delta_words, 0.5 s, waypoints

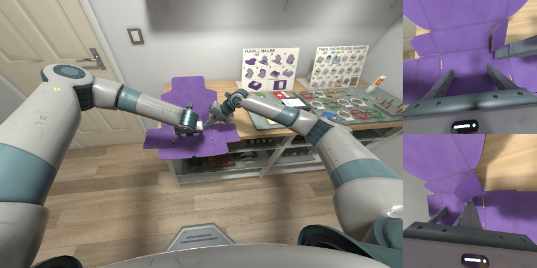R 22 555 548, -57 81 13, 81 58 -10, 0. L -65 570 503, -5 86 51, 99 0 11, 103. Base. Head -6 49. Camera 1389, 0 75 66, 100 0 0

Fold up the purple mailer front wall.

R right 1 up 2 near 33 tipnear 8 ccw 8 tipright 16 open 15 L left 8 up 10 near 10 tipnear 1 close 33 B500500500 E501500
